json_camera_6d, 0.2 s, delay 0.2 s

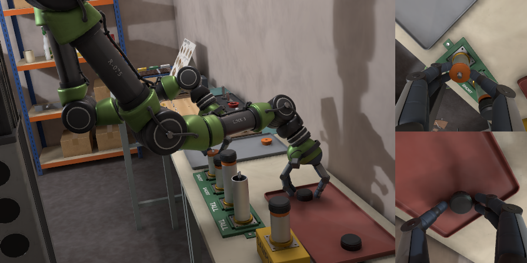R 292 163 1187, 8 94 33, -90 -7 42, 50, tips 0 -34 145, 12 33 146, -12 33 146. L 51 61 1351, 8 93 35, 83 13 -54, 30, tips 0 23 144, 12 -24 146, -12 -25 146. Base. Camera 1439, -10 -94 -33
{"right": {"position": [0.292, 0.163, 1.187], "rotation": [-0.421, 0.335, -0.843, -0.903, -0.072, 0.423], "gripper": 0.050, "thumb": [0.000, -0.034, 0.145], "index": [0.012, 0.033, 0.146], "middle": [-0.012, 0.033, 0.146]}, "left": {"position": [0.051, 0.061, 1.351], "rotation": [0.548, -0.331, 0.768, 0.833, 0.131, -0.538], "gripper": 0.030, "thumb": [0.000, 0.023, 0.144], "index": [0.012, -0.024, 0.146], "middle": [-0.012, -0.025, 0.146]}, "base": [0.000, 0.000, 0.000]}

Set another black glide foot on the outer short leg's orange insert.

{"right": {"position": [0.292, 0.164, 1.187], "rotation": [-0.421, 0.336, -0.843, -0.903, -0.071, 0.423], "gripper": 0.039, "thumb": [0.000, -0.029, 0.145], "index": [0.012, 0.028, 0.146], "middle": [-0.012, 0.029, 0.146]}, "left": {"position": [0.052, 0.062, 1.352], "rotation": [0.548, -0.331, 0.768, 0.833, 0.130, -0.538], "gripper": 0.016, "thumb": [0.000, 0.017, 0.143], "index": [0.012, -0.018, 0.144], "middle": [-0.012, -0.019, 0.145]}, "base": [0.000, 0.000, 0.000]}
